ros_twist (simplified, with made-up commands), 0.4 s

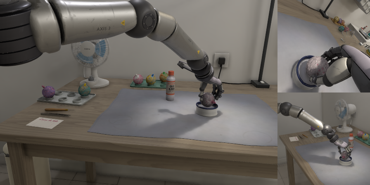R 579 -587 71, 21 6 -98, 57 -82 7, 48, tips 13 10 105, 18 71 106, 3 71 106, -10 67 102. Camera -308 -443 355, 94 14 -30, 14 -99 0

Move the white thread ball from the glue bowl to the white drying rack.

twist: {linear: {x: 0.001, y: 0.000, z: 0.113}, angular: {x: 0.00, y: 0.00, z: 0.00}}
gripper: {position: 0.032}
thumb: {thumb_x: -0.001, thumb_y: 0.003, thumb_z: -0.002}
index: {index_x: 0.000, index_y: 0.000, index_z: 0.000}
middle: {middle_x: 0.000, middle_y: 0.000, middle_z: 0.000}
ring: {ring_x: 0.000, ring_y: -0.003, ring_z: 0.000}
